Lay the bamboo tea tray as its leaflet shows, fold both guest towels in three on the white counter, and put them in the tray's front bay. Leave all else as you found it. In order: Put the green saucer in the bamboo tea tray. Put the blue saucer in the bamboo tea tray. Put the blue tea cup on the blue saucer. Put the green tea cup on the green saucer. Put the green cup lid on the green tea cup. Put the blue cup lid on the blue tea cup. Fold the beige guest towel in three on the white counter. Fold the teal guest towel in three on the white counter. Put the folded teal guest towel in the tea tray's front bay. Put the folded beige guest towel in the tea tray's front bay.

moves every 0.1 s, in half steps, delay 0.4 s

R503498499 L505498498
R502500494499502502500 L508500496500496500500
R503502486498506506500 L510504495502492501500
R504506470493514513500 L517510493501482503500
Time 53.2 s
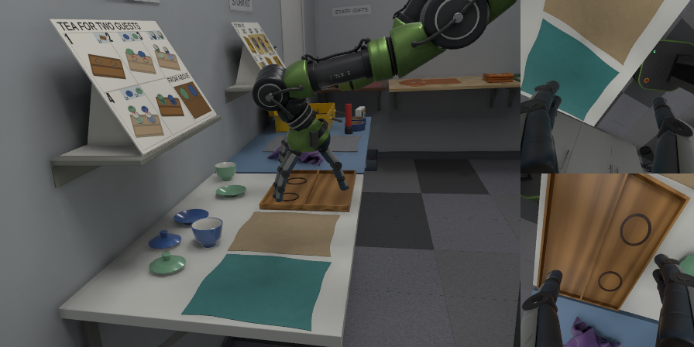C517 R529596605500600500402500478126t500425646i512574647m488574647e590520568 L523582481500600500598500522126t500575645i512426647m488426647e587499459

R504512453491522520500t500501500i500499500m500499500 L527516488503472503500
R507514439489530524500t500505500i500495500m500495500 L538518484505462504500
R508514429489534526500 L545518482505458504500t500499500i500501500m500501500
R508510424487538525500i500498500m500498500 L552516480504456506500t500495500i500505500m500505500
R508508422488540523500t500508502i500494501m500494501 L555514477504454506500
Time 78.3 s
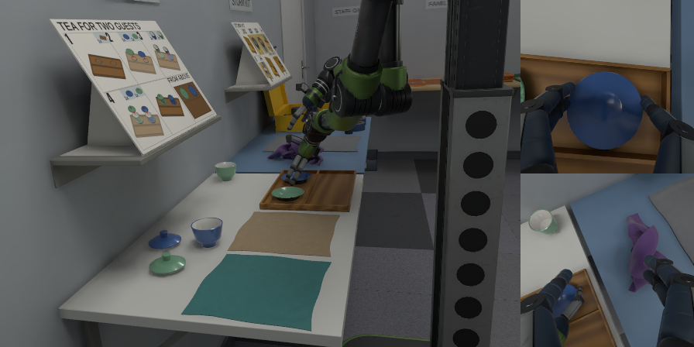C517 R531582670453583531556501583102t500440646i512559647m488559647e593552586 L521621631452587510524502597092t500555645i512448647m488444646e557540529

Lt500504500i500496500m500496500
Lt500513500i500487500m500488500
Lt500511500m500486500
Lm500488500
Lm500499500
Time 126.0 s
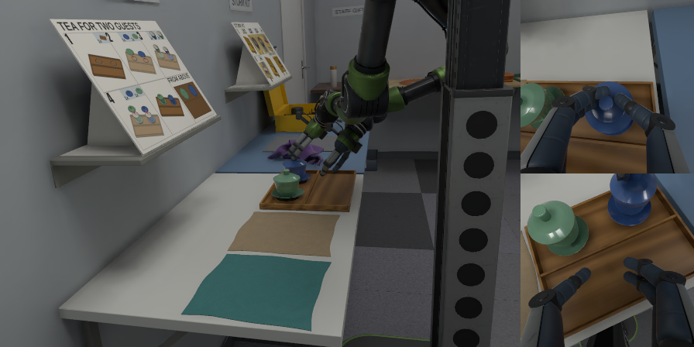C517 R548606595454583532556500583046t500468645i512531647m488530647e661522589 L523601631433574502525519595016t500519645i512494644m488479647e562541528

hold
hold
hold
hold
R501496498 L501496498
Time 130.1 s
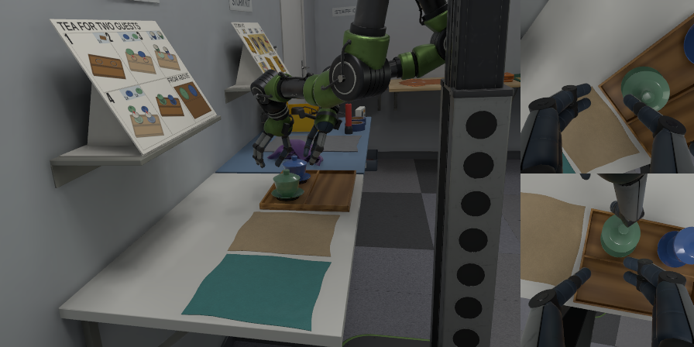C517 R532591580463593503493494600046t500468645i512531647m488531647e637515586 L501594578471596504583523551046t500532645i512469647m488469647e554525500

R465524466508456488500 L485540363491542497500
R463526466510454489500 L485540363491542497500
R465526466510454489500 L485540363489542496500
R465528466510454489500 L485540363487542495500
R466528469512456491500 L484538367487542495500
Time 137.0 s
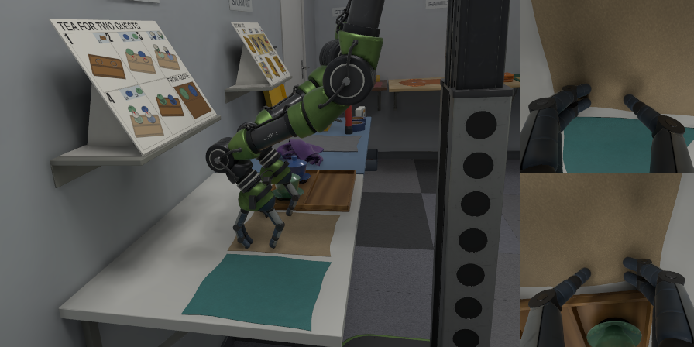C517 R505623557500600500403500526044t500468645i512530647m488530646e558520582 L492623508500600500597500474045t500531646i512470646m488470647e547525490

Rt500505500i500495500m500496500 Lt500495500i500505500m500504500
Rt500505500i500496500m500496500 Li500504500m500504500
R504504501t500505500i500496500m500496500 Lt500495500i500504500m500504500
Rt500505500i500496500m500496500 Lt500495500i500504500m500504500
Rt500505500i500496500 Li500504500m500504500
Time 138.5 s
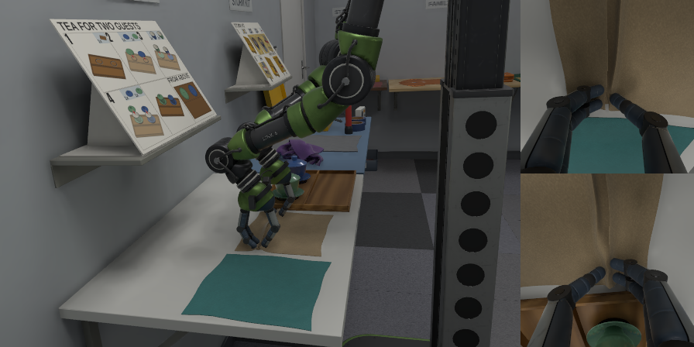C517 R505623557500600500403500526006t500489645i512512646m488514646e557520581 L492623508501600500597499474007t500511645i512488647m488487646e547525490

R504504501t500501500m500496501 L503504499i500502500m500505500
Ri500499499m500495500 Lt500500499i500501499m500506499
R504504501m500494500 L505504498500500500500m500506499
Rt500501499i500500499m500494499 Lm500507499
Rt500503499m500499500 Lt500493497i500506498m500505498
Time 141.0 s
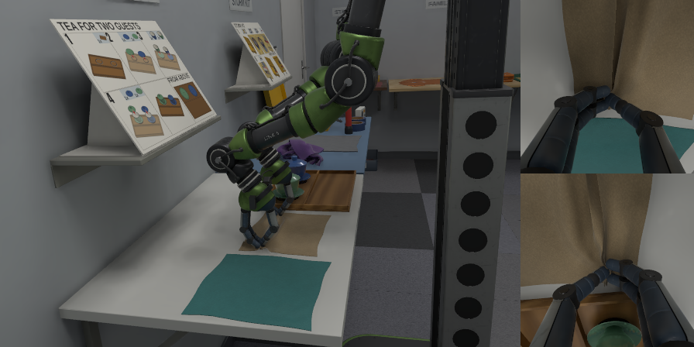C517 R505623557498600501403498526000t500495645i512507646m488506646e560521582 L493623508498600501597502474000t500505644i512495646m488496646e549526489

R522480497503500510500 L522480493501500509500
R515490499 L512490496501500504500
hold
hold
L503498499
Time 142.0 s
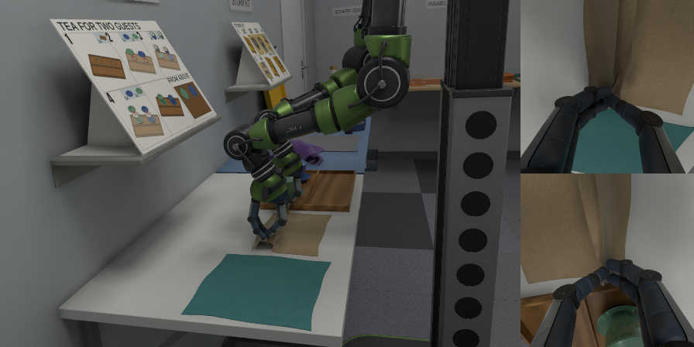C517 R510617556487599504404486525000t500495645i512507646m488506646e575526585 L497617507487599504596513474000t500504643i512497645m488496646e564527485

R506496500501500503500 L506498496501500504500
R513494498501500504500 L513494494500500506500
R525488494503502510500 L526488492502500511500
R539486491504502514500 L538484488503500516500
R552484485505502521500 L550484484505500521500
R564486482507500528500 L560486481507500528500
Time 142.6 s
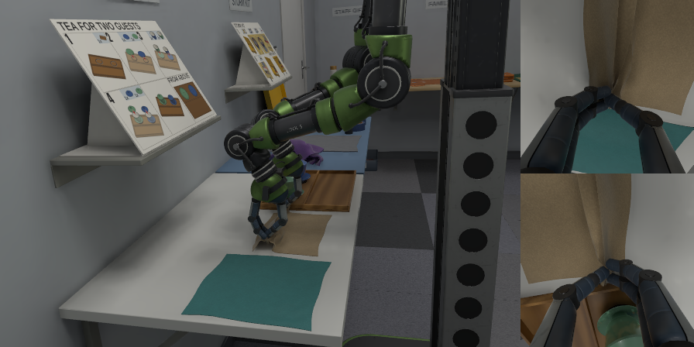C517 R510617556486599504404486525000t500495645i512507646m488506646e575526585 L497617507487599504596514474000t500504643i512497645m488496646e564527485

R571492480509500535500 L569492478509500535500
R576500478509502539500 L574500477509500539500t500476485
R576510478511502542500 L574510477511500542500
R573518479511502542500 L571518479511502542500
R566526481509500539500 L565524478511502540500
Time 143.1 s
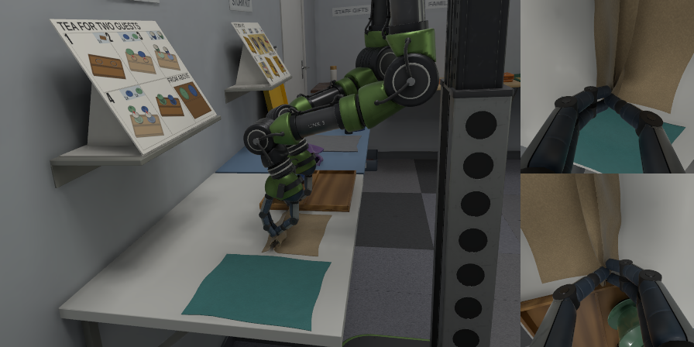C517 R517614553475597507407474525000t500495645i512507646m488506646e588527590 L504614505475597507593526475000t500504643i512497645m488496646e578526480

R557528484509500535500 L555526481511500536500i500519490
R547528487507500528500 L546526484508500531500
R538524490505498523500 L536522487506500525500
R526520492503498516500 L527516490504500518500
R518514496500500511500t500527482i500479489m500479488 L517512493504500512500
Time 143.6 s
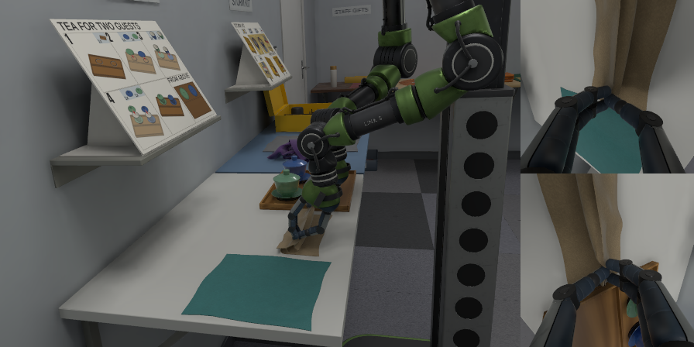C517 R531616549449585515418447523000t500495645i512506646m488506646e601526601 L518617501450585514582552477000t500504643i512497645m488496646e602518470

R513506498500500506500t500519488i500486492m500485492 L512504496t500484490i500512493m500513492
R508498501t500506496i500495497m500495497 L509498499t500496498i500501499m500503498
R506494500t500488500i500510500m500510500 L506494500t500513501i500487501m500488500
R506492500t500486501i500512501m500512501 L507494498t500515502i500485501m500486500
R511494498501500498500t500485501i500513501m500514501 L512494496499500497500t500517502i500485501m500485501
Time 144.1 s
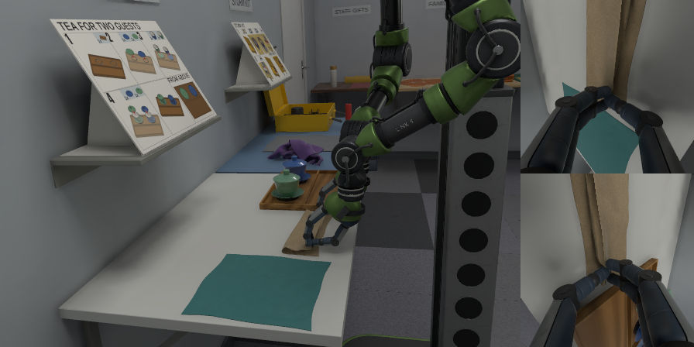C517 R538621546436575518428434520000t500495645i512506646m488506646e599526605 L525621498436575517572566480000t500504643i512497645m488496646e609514464

R519494494499500496500t500492501i500507501m500507501 L519494494498500495500t500508501i500492501m500492501
R531490492498500489500t500498500i500502500m500502500 L529490491497500490500t500502501i500498501m500498501
R538482490495500483500t500501500i500499500 L535482491495500485500t500498500i500501500
R531466492492500476500 L530468494493500476500
R511454498492500469500t500496500i500504500m500505500 L513454500492500469500t500504500i500496500m500496500
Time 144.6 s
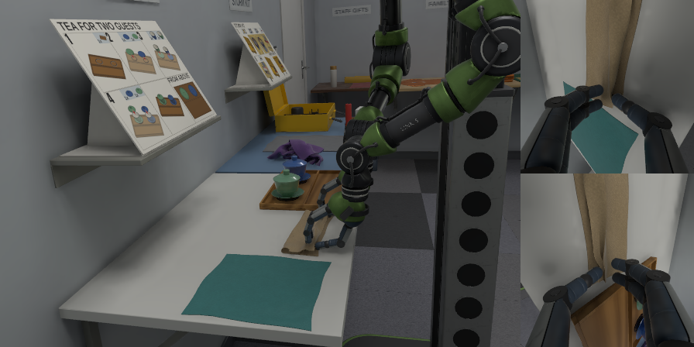C517 R540620546436574518428433520020t500481645i512518646m488517647e599526606 L527620498436575518572567480020t500519645i512482646m488483646e611512462

R466452513491500465500t500487500i500513500m500513500 L466450513491500465500t500513500i500487500m500487500
R422458528489500464500 L420456529491500465500
R388474541490502469500 L386472540490502469500
R373488546492502474500 L371488548491502471500
R372502555494502475500t500499500 L369502553491502471500
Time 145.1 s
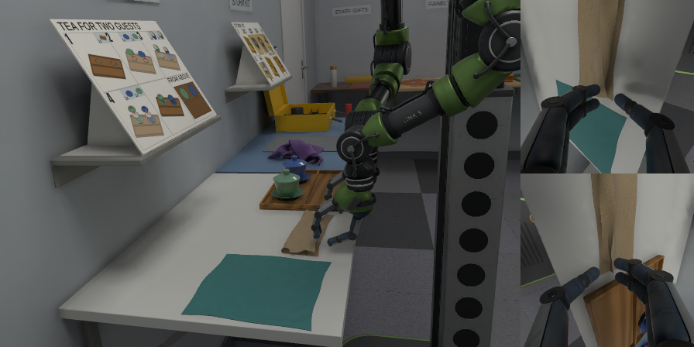C517 R546614544448584515419446523024t500479646i512519646m488520647e602525608 L532614496447584514581554478023t500521646i512480647m488481647e612512463

R377512560495502473500 L373510559491502471500
R393518562493502472500 L389516561491502471500
R412522558492502474500 L410520557492502474500
R439520546495502479500 L437518546495500479500
R461514533496502486500 L461512531495500483500
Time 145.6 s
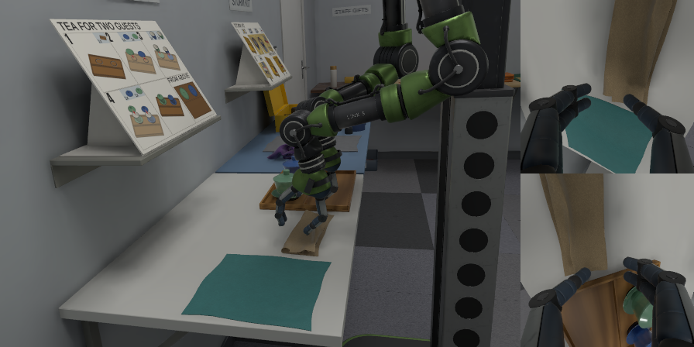C517 R526610552466594509410465526046t500468646i512531647m488531647e598527596 L512611504465593510590536474046t500532646i512469647m488469647e591523474

L483506517
R494502506
hold
hold
hold
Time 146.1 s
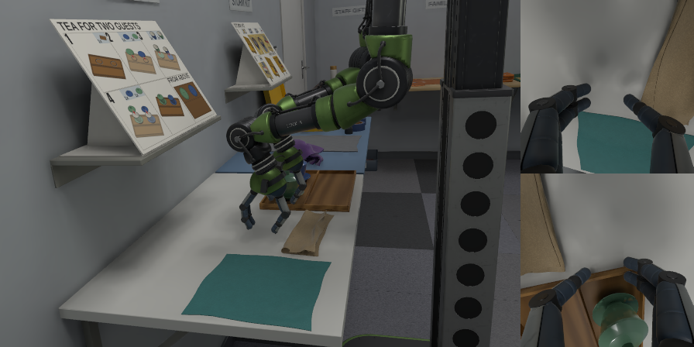C517 R508615563484599504406483529046t500468646i512531647m488531647e578526588 L494615515483598504594517472046t500532646i512469647m488469647e561527486

hold
B500502500
B500509500
B500520500
B500530500
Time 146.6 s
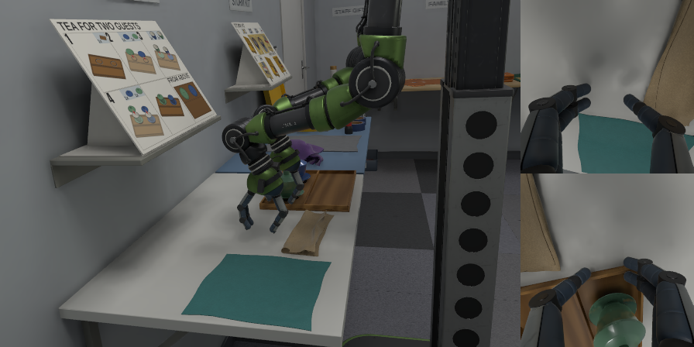C517 R508615563484599504406484529046t500468646i512531647m488531647e578526588 L494615515484599504595516472046t500532646i512469647m488469647e560527486

R501498492503500499500 B500539500
L499500491 B500547500
B500553500
B501557500
B501561500
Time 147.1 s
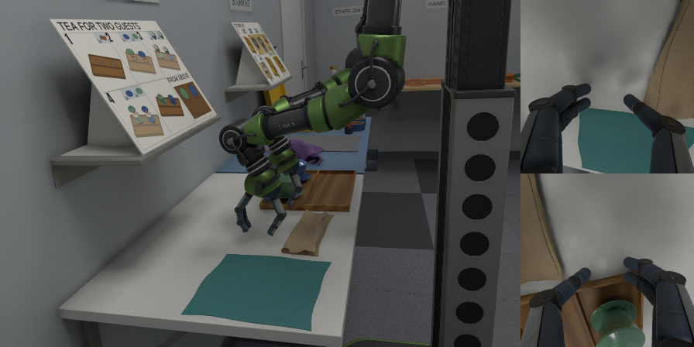C517 R506615557484599504406484529046t500468646i512531647m488531647e576526580 L492615509484599504595516472046t500532646i512469647m488469647e558527479

B500562500
B500562500
B500560500
B500556500
B500551500
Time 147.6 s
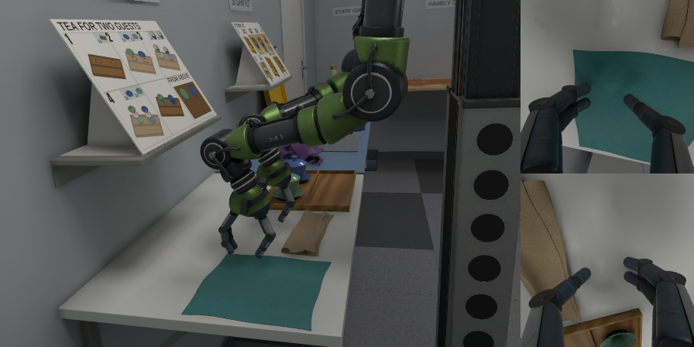C517 R498615524485599505406484529046t500468646i512531647m488531647e567526545 L483615476484599504595516472046t500532646i512469647m488469647e549527444

B500544500
B500535500
B500526501
B500517500
hold
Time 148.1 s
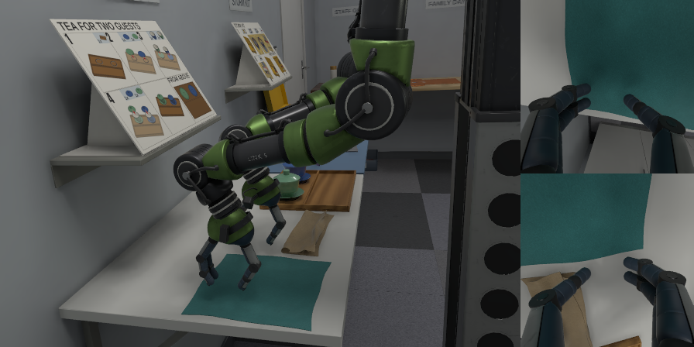C517 R490615494485599505406484529046t500468646i512531647m488531647e559526516 L476615445484599504595516472046t500532646i512469647m488469647e542527415

hold
hold
hold
hold
hold
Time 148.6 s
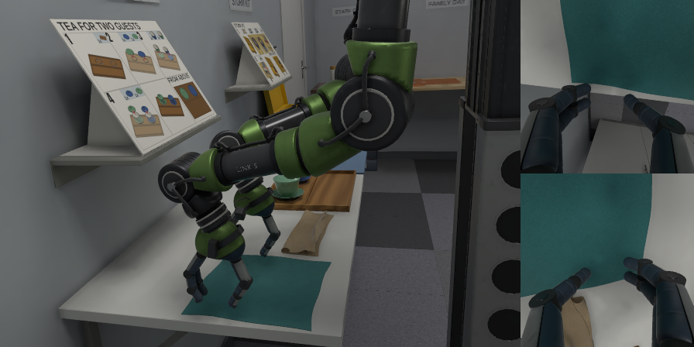C517 R488615484485599505406484529046t500468646i512531647m488531647e558526508 L473615436484599504595516472046t500532646i512469647m488469647e540527407

R502506505499500496500 L502508505499500496500
R507514515498500493500 L507516517498500493500
R508526524496500488500 L507524528496500488500
R510534527495500485500 L508532531495500483500
R507534524495500483500 L506534525496502482500
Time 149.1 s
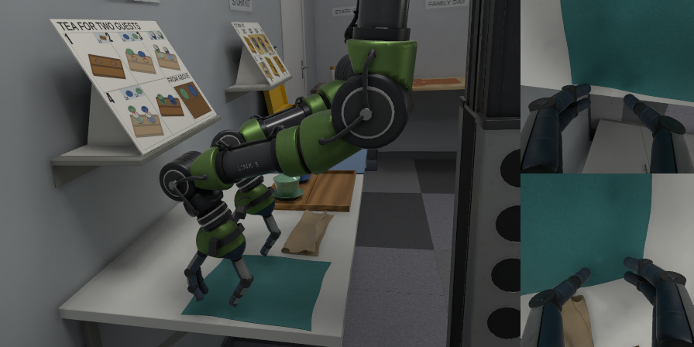C517 R488615485485599505406484529046t500468646i512531647m488531647e557526509 L474615436484599504595516472046t500532646i512469647m488469647e540527408

R505530517495500485500 L505532515497500484500
R502522507496500488500 L504522508498500489500
R503514503 L505514504498500493500
R502506501499500496500 L504506501499500496500
hold
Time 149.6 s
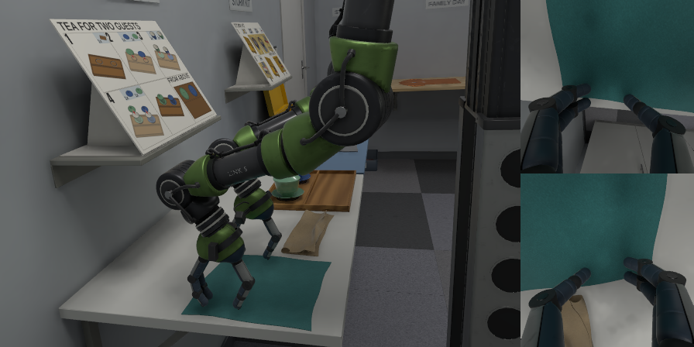C517 R489620489493600502405493529046t500468646i512531647m488531647e552525508 L475620441493600502596507471046t500532646i512469647m488469647e532526412

hold
R502502501
hold
hold
hold
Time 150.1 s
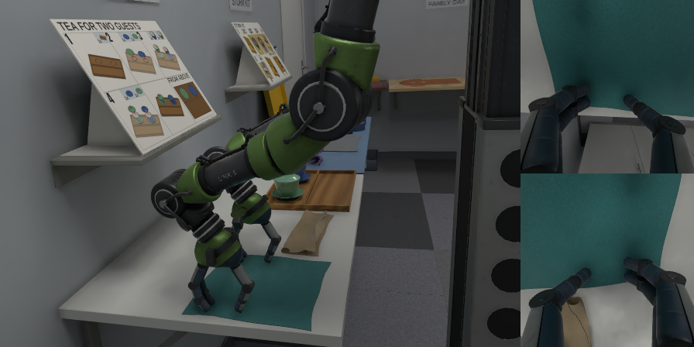C517 R489623490499600500404499529046t500468645i512531647m488531647e546524508 L475623442499600500596501471046t500532645i512469647m488469647e527525414

R502502501499500497500
Lt500501501
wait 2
R504504499 L503504499500500500500m500501500
Lt500502500
L503504499500500500500
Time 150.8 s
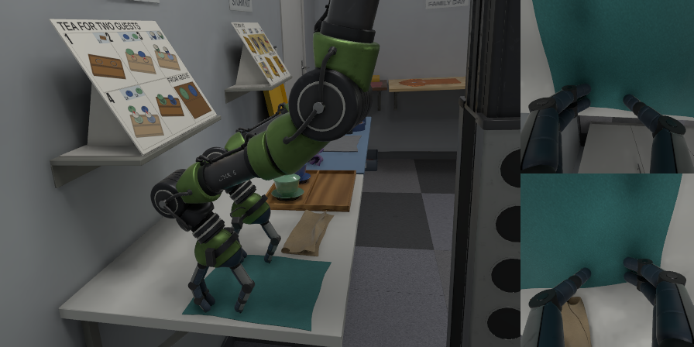C517 R489623490500600500404500529046t500468645i512531646m488531646e545523508 L475623442499600500596501471046t500532645i512469647m488469647e527525414

hold
hold
hold
hold
R504502501500500500500t500504500i500497500m500496500 L504502499t500497500i500504500m500504500
Rt500505500i500496500m500495500 Lt500495500i500505500m500505500
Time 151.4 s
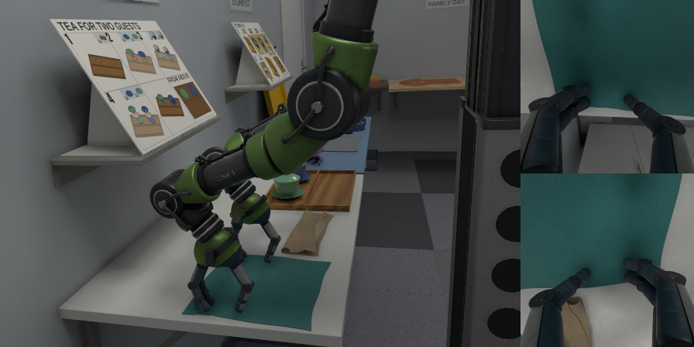C517 R489623490500600500404500529046t500468645i512531646m488531646e545523508 L475623442499600500596501471046t500532645i512469647m488469647e526525415

L504504499
R504504499t500505500i500496500m500496500 Lt500495500i500505500m500505500
Rt500505500i500496500m500496500 Lt500495500i500505500m500505500
Rt500505500i500496500m500496500 Li500505500
Rt500505500i500496500m500496500 L501502498t500495500i500505500m500504500
R502502501t500505500i500496500m500496500 Lt500496500i500505500m500504500
Rt500505500i500496501m500496501 Lt500496500i500505500m500504500
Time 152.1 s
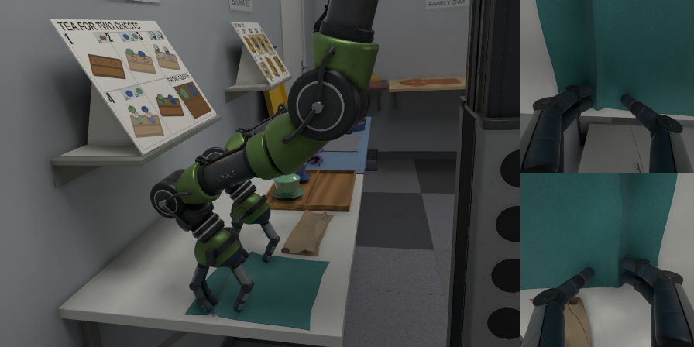C517 R489623490500600500404500529036t500474645i512527646m488527646e546523508 L475623442500600500596500471036t500528645i512474647m488474646e526525414

Rt500505500i500496501m500496501 L502504501t500496500i500505500m500504500
R504504501t500505500i500496500m500496500 Lt500496500i500505500m500504500
Rt500505500i500495500m500495500 L503502499t500496500i500505500m500504500
Rt500505500i500495500m500495500 Lt500496500i500504500
R504502499t500505500i500496500 Li500504500m500504500
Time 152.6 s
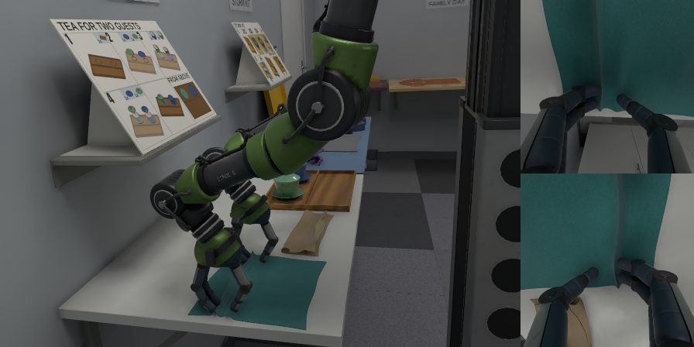C517 R489623490500600500404500529024t500480645i512521646m488522646e545523508 L475623442500600500596500471024t500522645i512481646m488480646e526525414

Rt500505500i500496500m500496500 L503504499t500496500i500504500
Rt500505500i500495500m500496500 Li500504501m500504501
R502504501t500505500m500496500 Lt500497501i500505501
Rt500505500i500495500m500496500 L503502499t500497501i500505500m500504501
Rt500505500i500495500m500496500 Lt500496501i500505500m500505501
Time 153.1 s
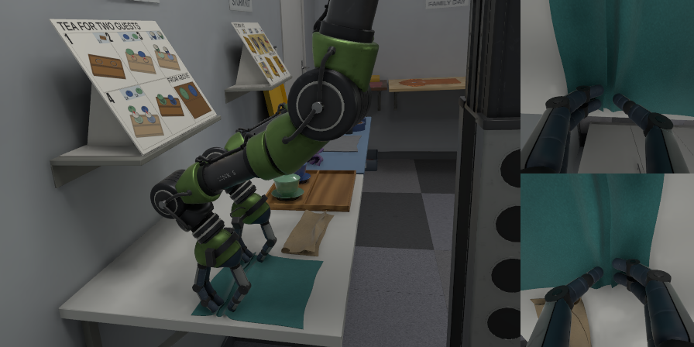C517 R489623490500600500404500529012t500487646i512515646m488516646e546523508 L475623442500600500596500471013t500516645i512487646m488485646e526525414

Rt500505500m500496500 L503504499t500495500i500506500m500505500
R504502501t500505500i500495500m500496500 Lt500495500m500505500
Rt500506499i500495500m500496500 Lt500495500i500506500m500506500
R502504501t500506499i500494500m500495500 L503504499t500499499
Rt500502499i500493499m500494500 Li500502499m500507499
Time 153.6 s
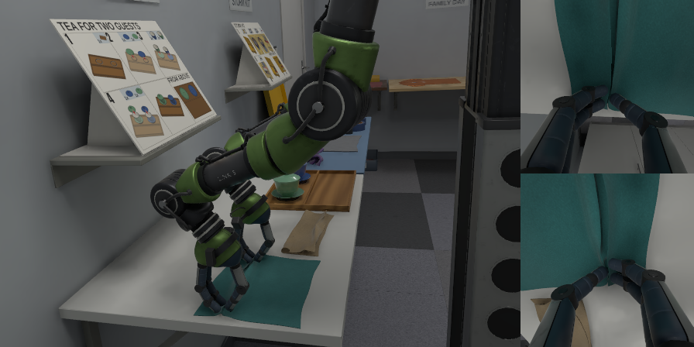C517 R489623490500600500404500529001t500492646i512510647m488511646e545523508 L475623442499600500596501471002t500511646i512493647m488491647e526525414

R502504501i500498499 L503504499t500487494i500511495m500510495
Rm500493499 Lt500476488i500518490m500516491
Rt500509496i500493497m500494497 Lt500468482i500524486m500522487
R506502500t500520490i500484493m500487493
Rt500529482i500477488m500479488
